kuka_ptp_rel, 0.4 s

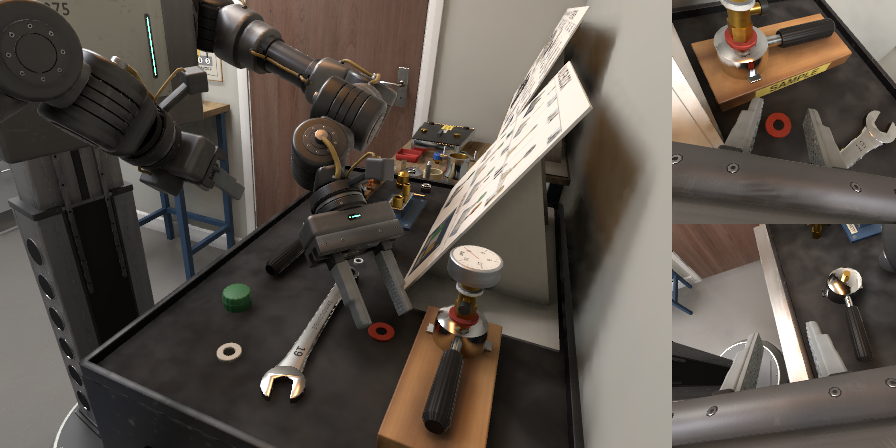R joints 69 33 -56 127 -70 4 -96, 402 -26 104, -9 74 -67, 99 12 0, 46. L joints 70 11 -73 87 -47 -50 -76, 677 -43 34, 71 -35 -61, -45 -89 0, 44. Torso joints 767. Camera 845 -392 337, -49 74 -46, 82 57 4

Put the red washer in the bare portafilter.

L: PTP_REL {A1 -0.70, A2 0.18, A3 -1.25, A4 -0.46, A5 2.57, A6 0.21, A7 -1.49}
